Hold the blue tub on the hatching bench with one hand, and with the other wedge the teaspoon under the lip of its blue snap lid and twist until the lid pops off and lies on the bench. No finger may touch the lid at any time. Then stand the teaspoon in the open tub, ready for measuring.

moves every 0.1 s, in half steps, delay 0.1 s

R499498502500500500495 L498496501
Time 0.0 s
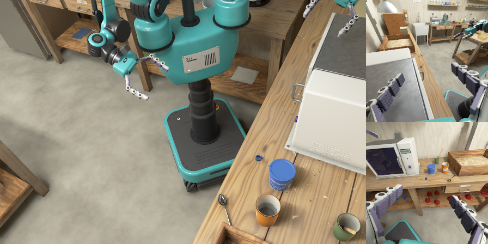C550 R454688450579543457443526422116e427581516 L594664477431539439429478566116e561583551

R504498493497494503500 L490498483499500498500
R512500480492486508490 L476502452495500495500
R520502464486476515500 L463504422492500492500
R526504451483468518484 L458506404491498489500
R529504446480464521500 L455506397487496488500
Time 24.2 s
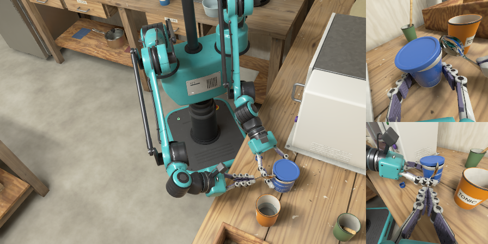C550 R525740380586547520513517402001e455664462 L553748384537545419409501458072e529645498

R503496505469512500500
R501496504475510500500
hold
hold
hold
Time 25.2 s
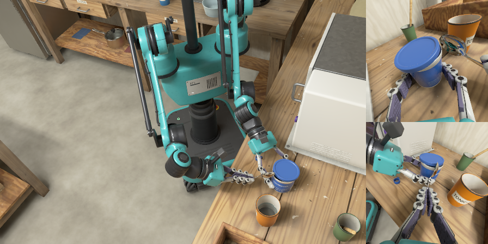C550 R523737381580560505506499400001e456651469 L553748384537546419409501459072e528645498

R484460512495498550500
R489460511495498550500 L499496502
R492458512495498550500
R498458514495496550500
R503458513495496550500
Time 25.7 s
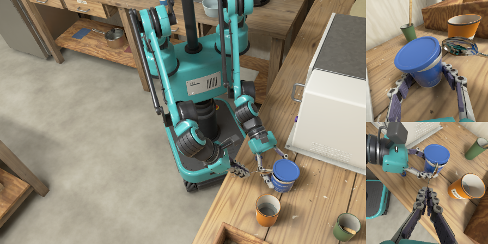C550 R520729383554584503509499400001e460642478 L553747384537546419409500459072e529645499

R507460512495496550500
R514462510495498550500
R521462506495498550500
R530464504495498548500
R539468500496498545500
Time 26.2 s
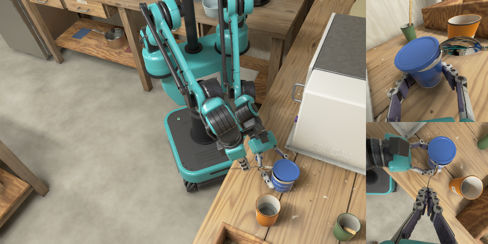C550 R523722384520598501511499401001e469642481 L553747384537546419409500458072e529644499

R560478500496498530500
R582490497 L492498506
R590500497 L470498533
R583506498 L450500561
R558508499 L441500573
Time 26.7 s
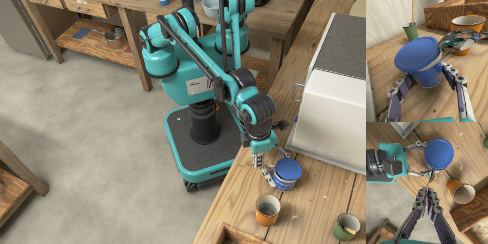C550 R533718383504600500512500401000e477650478 L553747386537546419409498458072e529644499

L457498565
L475498539
L488498520
R502498501
R502498501500500500500
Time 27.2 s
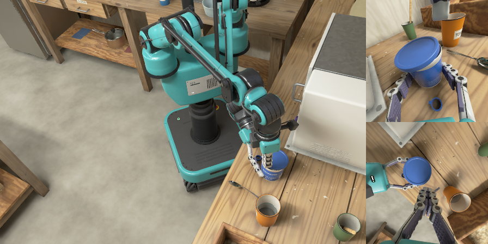C550 R539719383507600500512499401000e480654477 L546747395537546419409500459072e525641502

hold
hold
L499496502500500500500
hold
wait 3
R482500489499512502510
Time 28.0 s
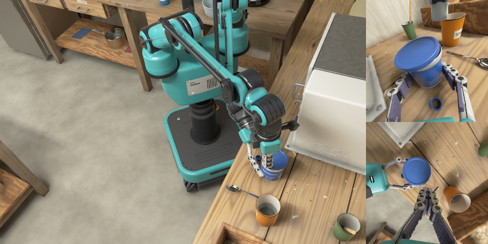C550 R539720383507600500512499401000e480654476 L546747395537546419409500459072e525641502

R465506476501524502514
R446512463501534504500
R437520456502542507513
R439532459502544507500
R447546465502546507503
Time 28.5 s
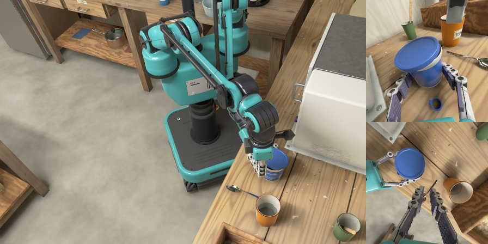C550 R531722377504600500493500400022e478659472 L546747395537546419409500459072e525641502

R463560476500544506500
R478568488500542506500
R491564495500538506500
R498554501501532504500
R499534502501520504500
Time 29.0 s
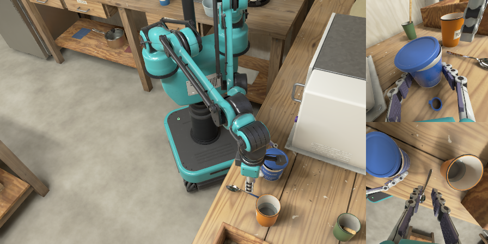C550 R525735373500600500464500407026e478664469 L546747395537546419409500459072e525641502

hold
hold
hold
hold
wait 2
R497498503
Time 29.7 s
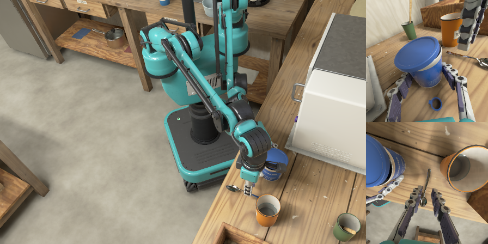C550 R525738373498600501458500409026e479665468 L546747395537546419409500459072e525641502

hold
hold
R499496502
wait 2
R501516504
R503534505501498498497
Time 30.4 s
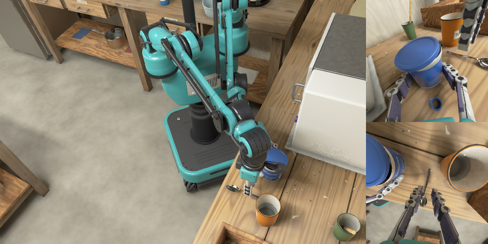C550 R525739373498600501458500409026e478665469 L546747395537546419409500459072e525641502

R505546505499498498497
R503544505
R503534505
R501524504
hold
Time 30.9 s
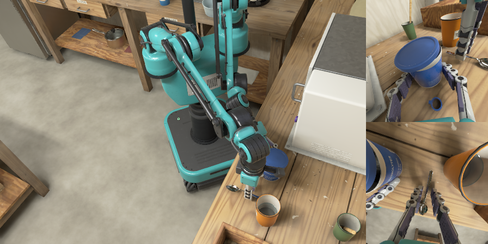C550 R525748373499600500459500409023e479666468 L546747395537546419409500459072e525641502

R499506502
hold
R499498502500500500477
hold
R499498502
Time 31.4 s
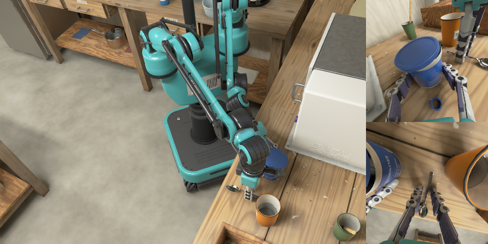C550 R525749373499600500459500409010e479667468 L546747395537546419409500459072e525641502

hold
hold
hold
R503478505500498494500 L501496498
R507458506498494485500 L503496495
R508438508497490472500 L506496491
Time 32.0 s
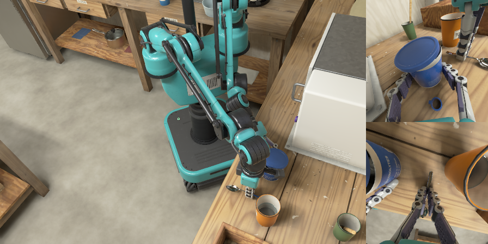C550 R525749373500600500459500409005e479667468 L546747395537546419409500459072e525641502

R509430511495488464500 L507496489
R511430513495486457500 L508496488
R515432514494486453500 L509496488
R517436513494486453500 L510496486
R519440513494486453500 L510494486
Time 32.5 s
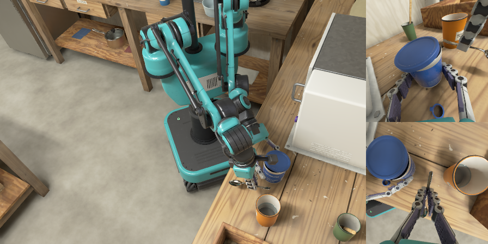C550 R528735375527596499469507405005e470651474 L547747392537546419409500459072e526642501

R519444513494486453500 L510496486
R521446516494486453500 L512496487
R519448515494484453500 L512496487
R517450515494484453500 L510496486
R515454514494484453500 L510496486
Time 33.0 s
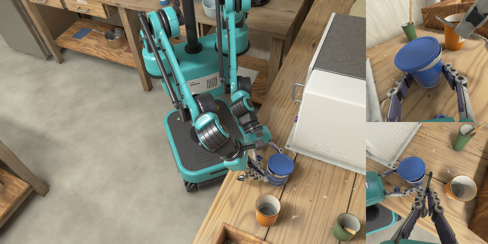C550 R532725378554584499480511403005e464645477 L550747389537546419409501459072e527643500

R513456514495486451500 L508496488
R511458513497486451500 L509496488
R511458513496484453500 L509496490
R511462513494484453500 L509496490
R511466513494484453500 L506496491
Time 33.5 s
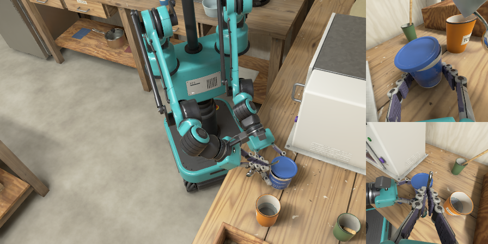C550 R535716380580559504496512401005e459645475 L552747386537546419409501459072e528644499

R509472513494486453500 L506496493
R508476515494484453500 L503496495
R508482515494484453500
R508488515494484453500 L502496501
R507492514496486455500
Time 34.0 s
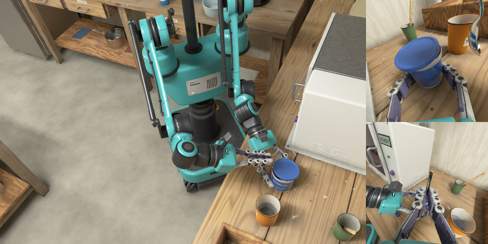C550 R537712383594533511509507401005e457649471 L552747384537546419409500459072e528644499

R507496514496488460500
R509498511496490468500
R513500512496492476500
hold
hold
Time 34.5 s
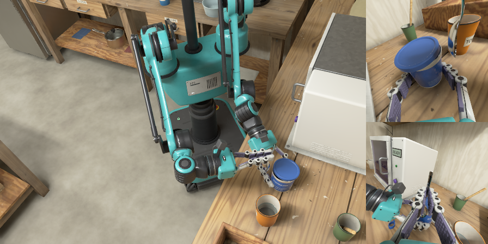C550 R538711385598508518518501402005e458659465 L553747384537546419409501459072e529644499

hold
hold
R512494501500498500500
R523492500499498502500
R531492500
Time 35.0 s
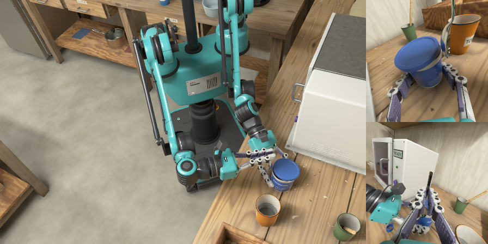C550 R540711385598505520520500402005e459661464 L553747384537546419409501459072e529644499

R537494500
R556494499500500500500
R575496498 L496496507
R575496498 L481496532
R563496498 L463496558
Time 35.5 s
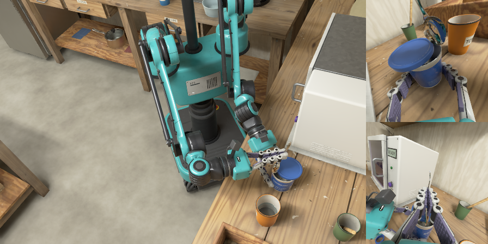C550 R552711384598506521521500402001e464664464 L552747385537546419409501459072e528644499

R537496500 L459496566
L464496555
L478498534
hold
hold
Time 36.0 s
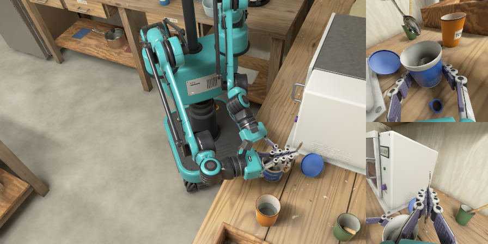C550 R557711384598506520520500402001e466665464 L546747395537546419409501459072e525641502

hold
hold
R487494525499500504500
R477496548498500506500
R466504565497500510500
